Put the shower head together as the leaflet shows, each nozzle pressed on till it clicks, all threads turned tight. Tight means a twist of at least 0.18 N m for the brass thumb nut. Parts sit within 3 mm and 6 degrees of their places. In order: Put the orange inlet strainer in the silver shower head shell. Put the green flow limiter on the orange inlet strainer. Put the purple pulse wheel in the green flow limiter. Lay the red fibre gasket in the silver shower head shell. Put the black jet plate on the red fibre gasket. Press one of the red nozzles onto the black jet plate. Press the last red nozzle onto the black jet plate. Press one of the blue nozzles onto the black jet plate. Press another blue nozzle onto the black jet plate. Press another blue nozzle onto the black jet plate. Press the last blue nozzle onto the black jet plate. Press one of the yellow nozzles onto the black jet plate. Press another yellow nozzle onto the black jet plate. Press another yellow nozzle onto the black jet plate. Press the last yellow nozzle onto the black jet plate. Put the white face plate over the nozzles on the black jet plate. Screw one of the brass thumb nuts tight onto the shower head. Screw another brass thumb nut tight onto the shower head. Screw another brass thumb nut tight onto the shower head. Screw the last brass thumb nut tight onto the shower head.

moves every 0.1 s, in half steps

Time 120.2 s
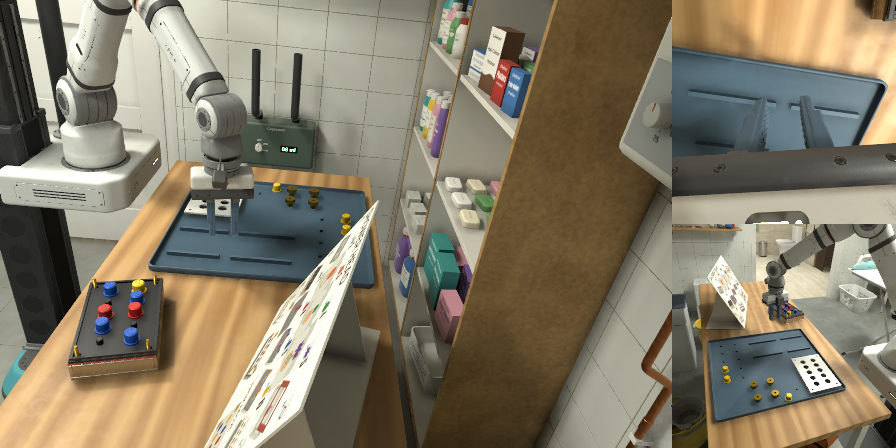C530 R460629459500600500403500475030e400520510

R585508574
R586508571
R586510571
R586512571
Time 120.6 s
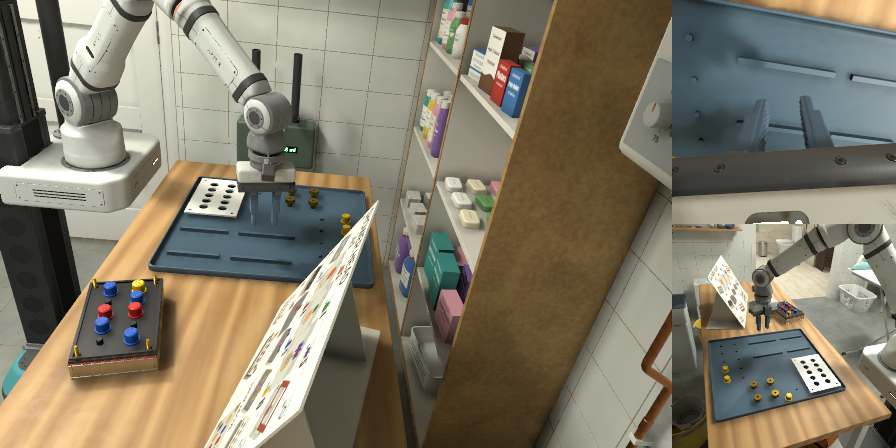C530 R478631475500600500403500475030e410523516

R586512571
R587512570
R589514569
R589516569
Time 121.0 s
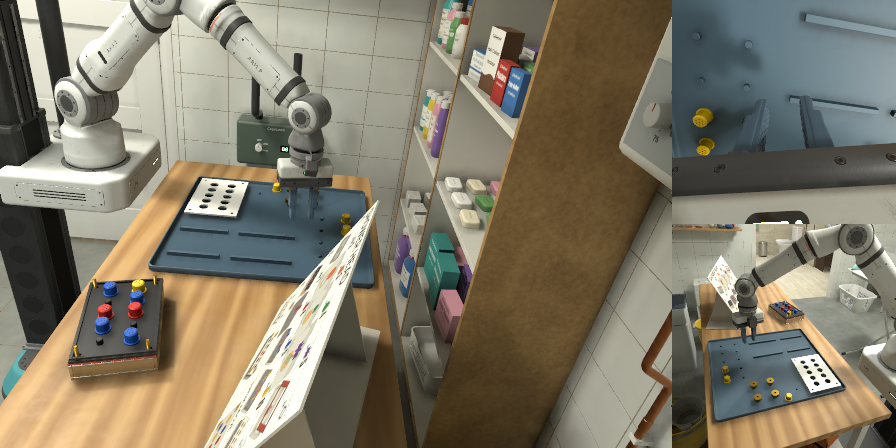C530 R496634490500600500403500475030e421529521

R588518567
R588518563
R586520560
R577522547
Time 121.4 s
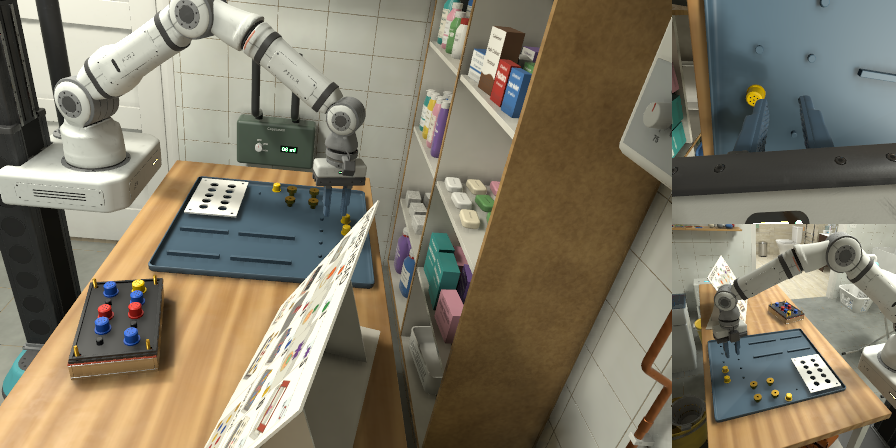C530 R515638503500600500403500475030e432540527

R561520532
R537512516
hold
hold
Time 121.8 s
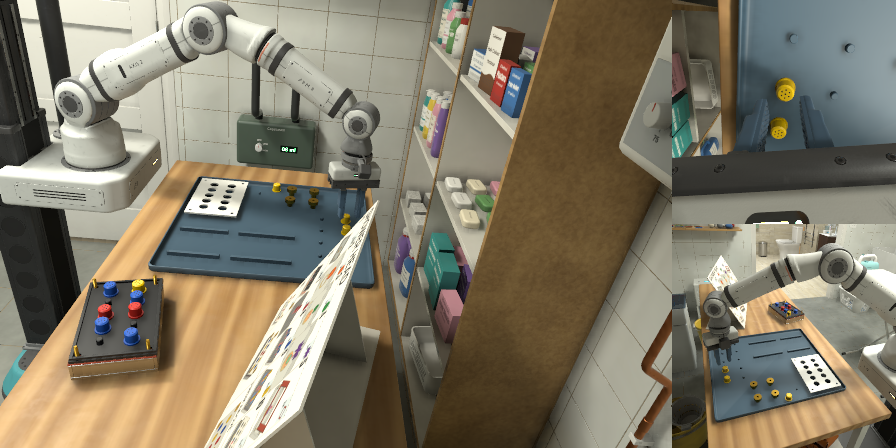C530 R521640506500600500403500475030e438547529

hold
hold
hold
R499522498
R499544498
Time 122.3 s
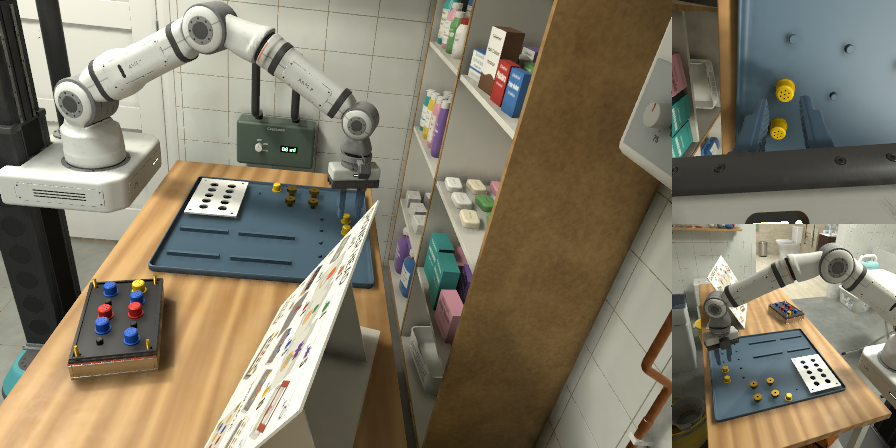C530 R521642506500600500403500475030e438548528

R499550498
R500534500
R498522501
R500514500
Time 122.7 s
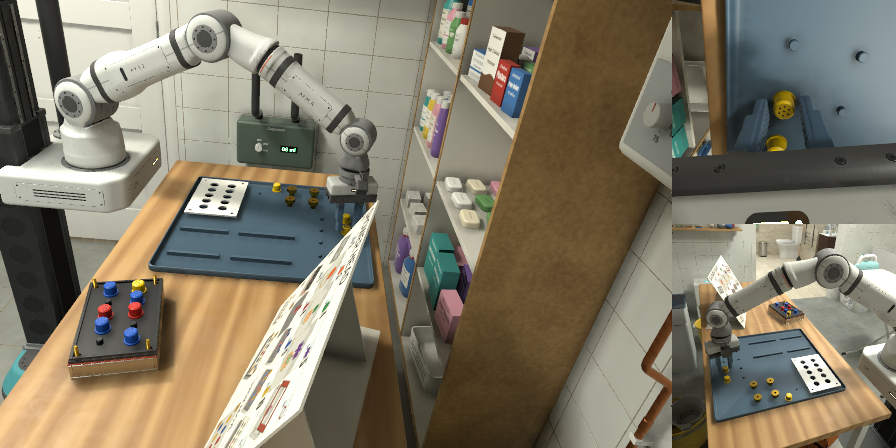C530 R521650506500600500403500475030e440551528

R500506500
hold
hold
R500500500
R500500500500500500481
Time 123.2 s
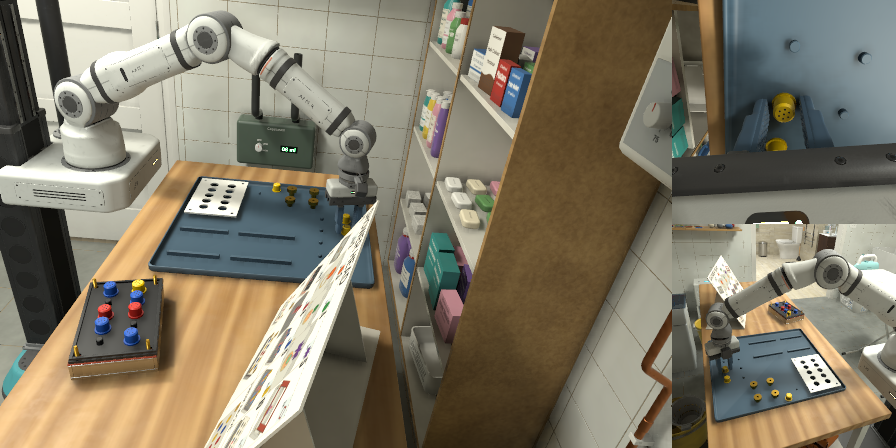C530 R521651506500600500403500475030e440551528

hold
hold
hold
hold
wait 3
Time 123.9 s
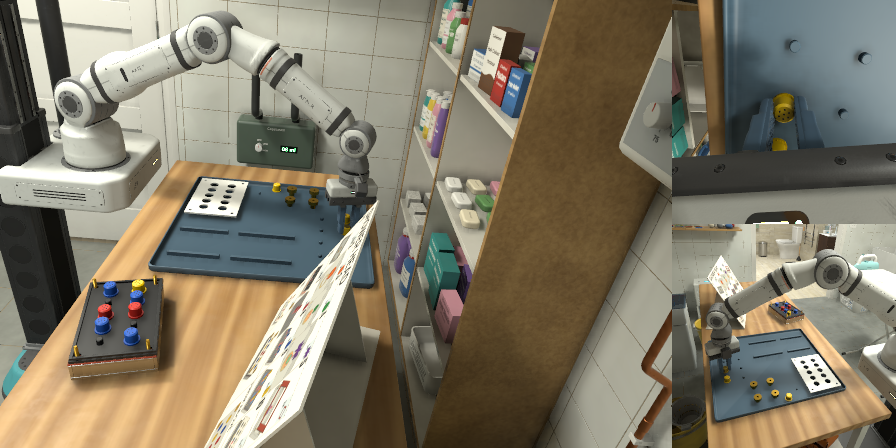C530 R521651506500600500403500475019e440551528

R499464498
R493434492
R470432467
R444454437
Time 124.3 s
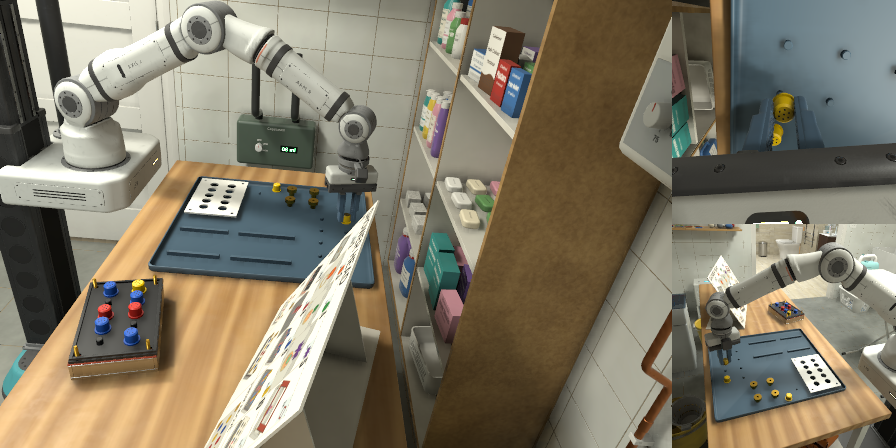C530 R519641503500600500403500475019e437546527

R430472420
R428478417
R428484417
R427486415
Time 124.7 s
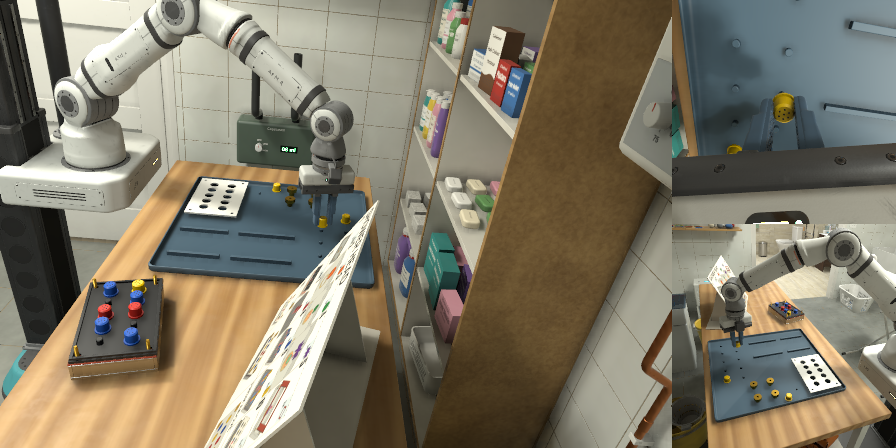C530 R504636486500600500403501475019e427537519

R425488416
R426488418
R426490418
R427490415
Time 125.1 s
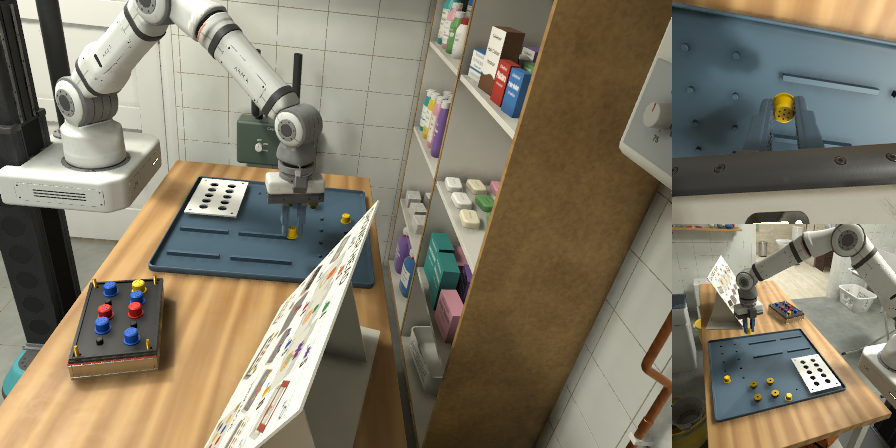C530 R489634468500600500403501475019e418532512

R427492415
R427492415
R428492417
R428492417
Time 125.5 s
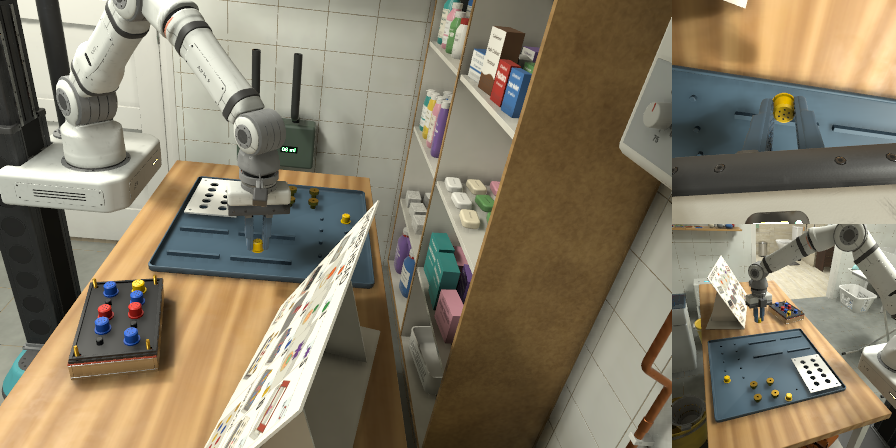C530 R473632450500600500403500475019e410531504

R427494415
R427496415
R425496416
R426496418
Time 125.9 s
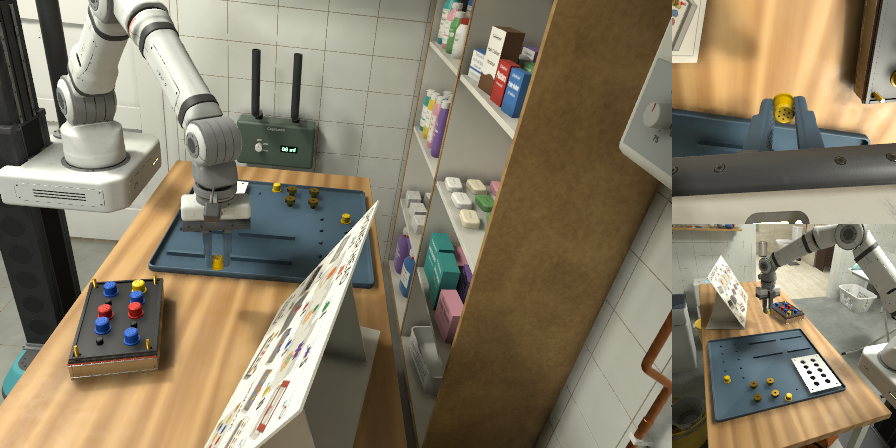C530 R458631432500600500403500475019e403531495

R428498417
R428500417
R428502417
R430502420
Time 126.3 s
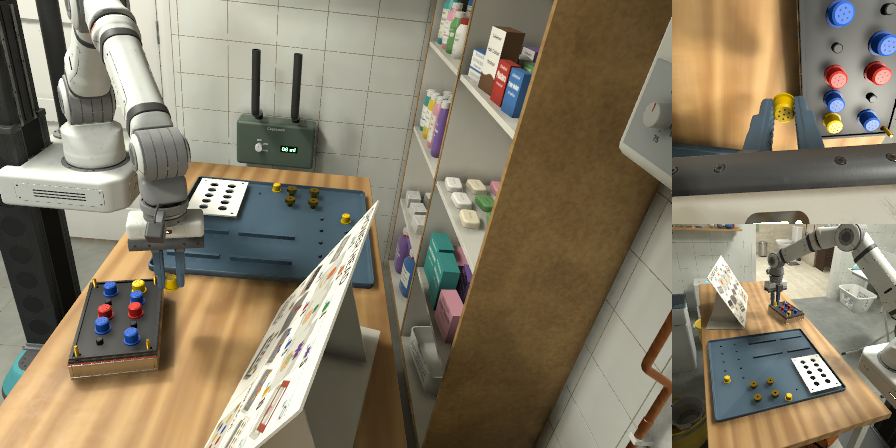C530 R442631414500600500403500475019e397535486

R440508430500500500500
R454510446
R473508469
hold
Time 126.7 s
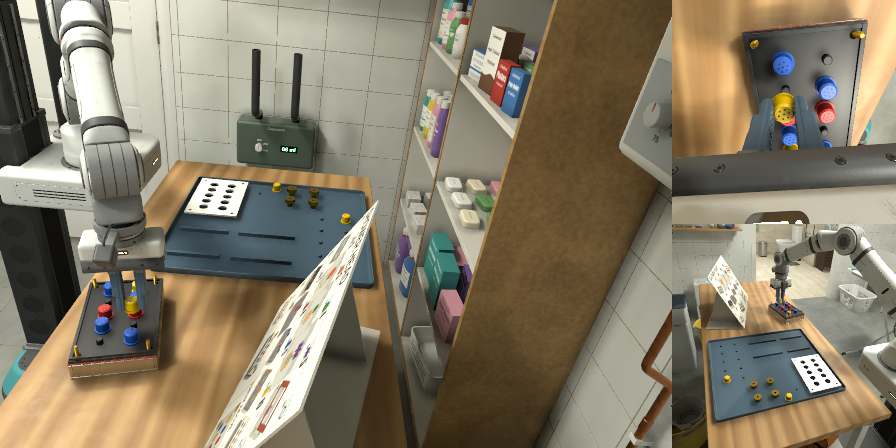C530 R432633403501600501403501475019e392540479

hold
hold
R501514502
R501526502
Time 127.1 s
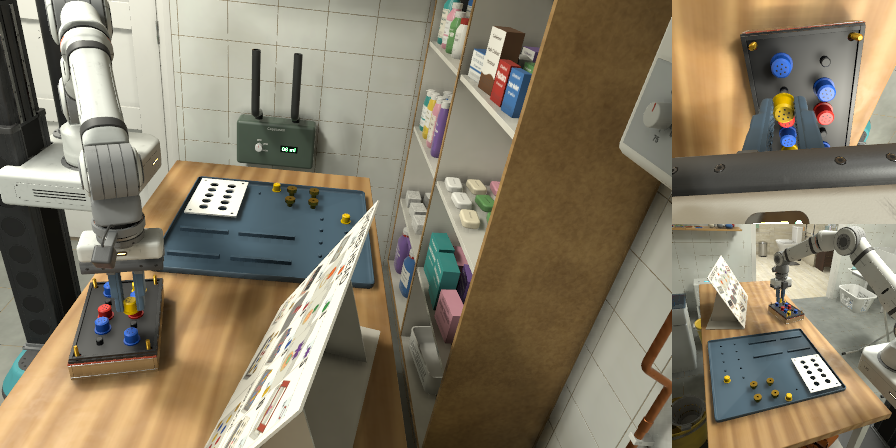C530 R432634403500600500403500475019e393541479

R501530502
R501524502
R499522503
R500522500
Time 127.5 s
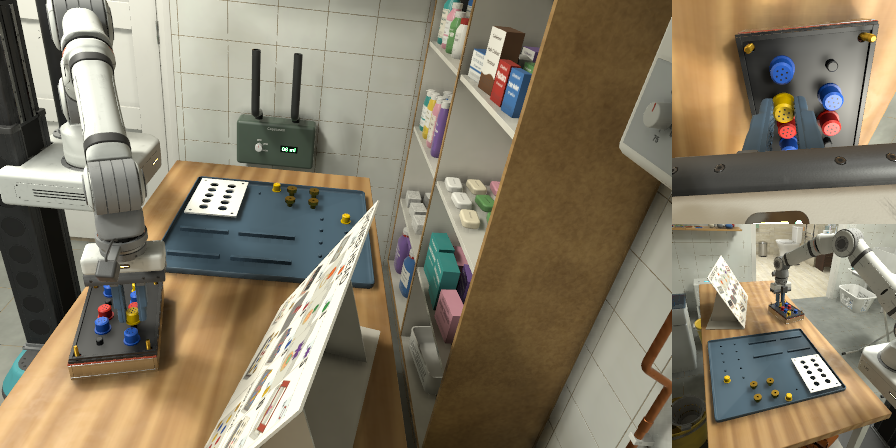C530 R433639403500600500403500475019e393542478

R500524500
R500530500
R500538500
R499544498
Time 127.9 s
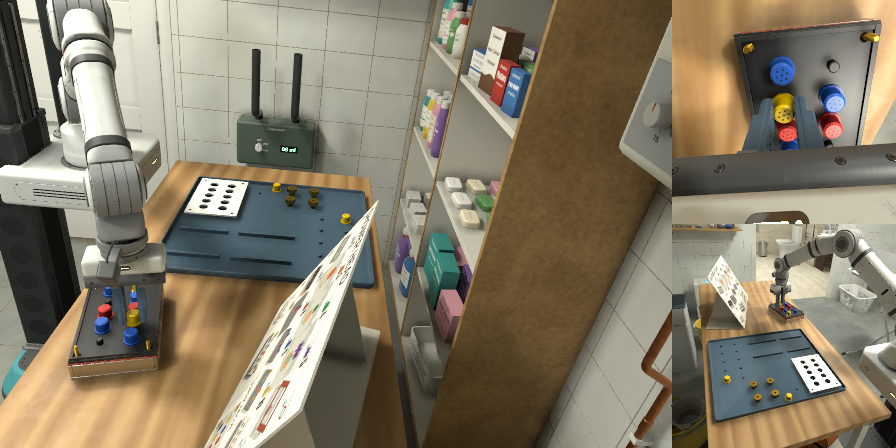C530 R433640403501600499403500475019e394543478

hold
R499542498
R499532498
R499522498
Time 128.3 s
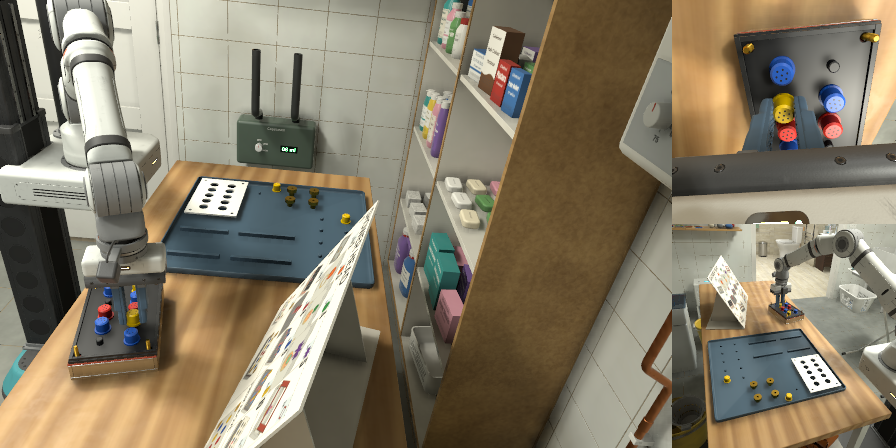C530 R433640403501600499403500475019e393543478

R499518498
hold
hold
R499490498
R499464498
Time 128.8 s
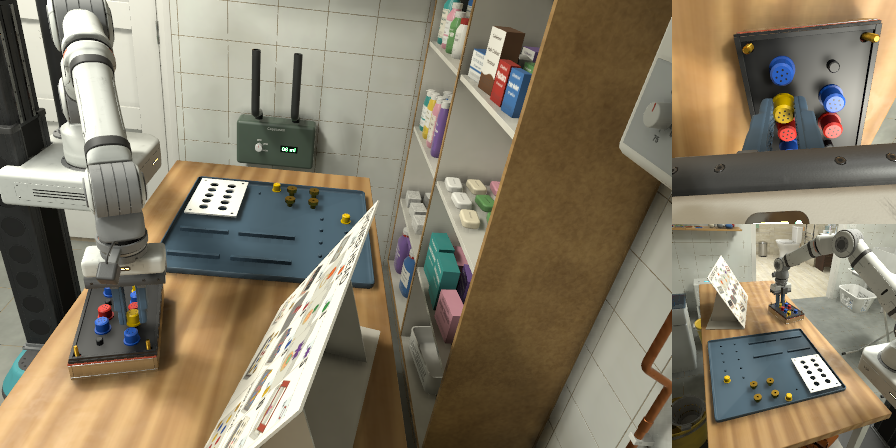C530 R433640403500600500403500475019e393543478

R500452500
R499464503
hold
R501496497
